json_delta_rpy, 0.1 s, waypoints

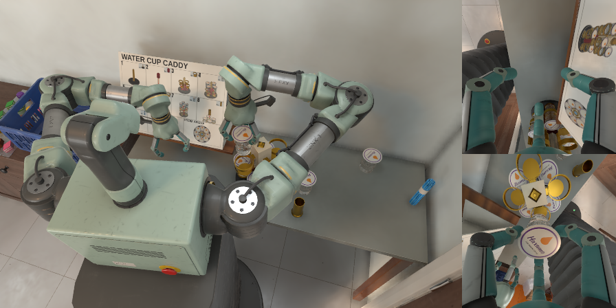R 368 -175 1099, 1 0 -100, -99 14 -1, 57, tips 0 -37 145, 32 19 146, -31 18 145. L 405 88 967, 0 0 -100, 94 33 0, 82, tips 0 49 146, 42 -24 146, -43 -25 146. Base. Camera -232 -266 1859, 56 13 -82, 12 -99 -7

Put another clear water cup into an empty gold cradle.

{"right": {"position": {"x": -6.6, "y": 2.0, "z": -36.8}, "rotation": {"roll": 0.4, "pitch": 0.1, "yaw": 2.7}, "grip": 0.30, "thumb": {"thumb_x": 0.0, "thumb_y": 23.1, "thumb_z": -8.0}, "index": {"index_x": -30.6, "index_y": -18.4, "index_z": -14.5}, "middle": {"middle_x": 30.0, "middle_y": -17.0, "middle_z": -14.0}}, "left": {"position": {"x": -0.2, "y": -0.4, "z": 0.1}, "grip": 0.58, "thumb": {"thumb_x": 0.0, "thumb_y": -0.4, "thumb_z": 0.0}, "index": {"index_x": 0.3, "index_y": -0.2, "index_z": 0.0}, "middle": {"middle_x": -0.3, "middle_y": -0.2, "middle_z": 0.0}}, "base": {"forward": 0.2, "left": -0.4, "turn_left": -0.1}}
